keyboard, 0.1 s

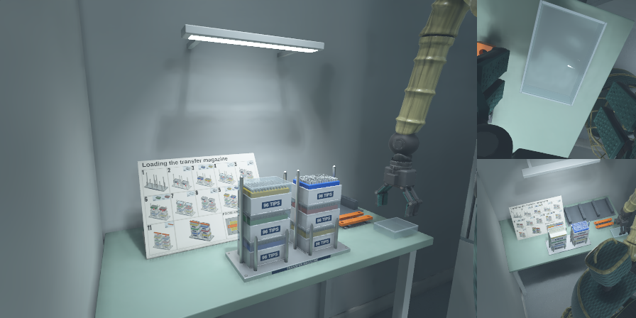R 552 340 865, 0 100 0, 41 0 -91, 98. Base. Camera 423, 0 18 98, 100 0 0

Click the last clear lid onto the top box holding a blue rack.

> f3
